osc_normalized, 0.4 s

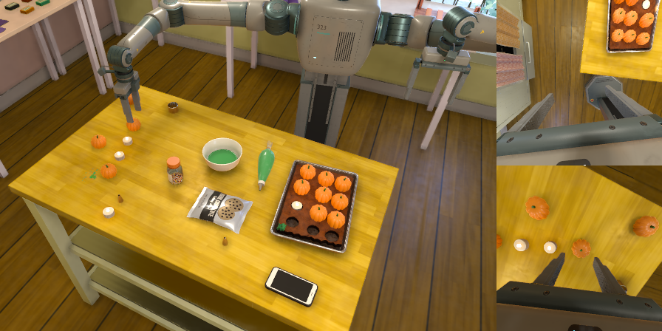R 435 -758 79, 0 1 -100, -100 0 0, 71. L 429 323 324, 0 0 -100, 0 -100 0, 128. Base. Camera 1614 -67 1075, -70 -13 -71, -19 98 2

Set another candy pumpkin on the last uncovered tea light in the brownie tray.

[-0.008, -0.045, -0.036, 0.000, 0.000, 0.000, -0.11, 0.000, 0.000, 0.000, 0.000, 0.000, 0.000, -1.00, 0.000, 0.000, 0.000]
